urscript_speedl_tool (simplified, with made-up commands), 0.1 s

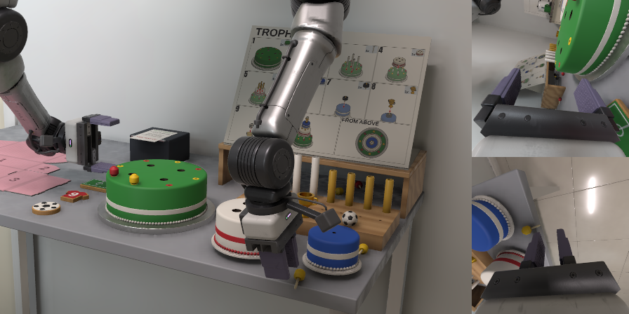R 86 416 899, 23 97 9, -45 19 -87, 25. L -261 354 1350, 92 0 -39, 0 100 0, 94. Base. Camera 465, 1 26 96, 100 -4 0

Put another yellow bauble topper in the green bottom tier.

right: speedl(in_tool([-0.048, -0.101, 0.018, -0.28, -0.06, 1.75]), a=5)
right: rq_move(188)
left: speedl(in_tool([0.000, 0.000, 0.000, 0.00, 0.00, 0.00]), a=5)
left: rq_move(0)
set_base([0.000, 0.000, 0.00])
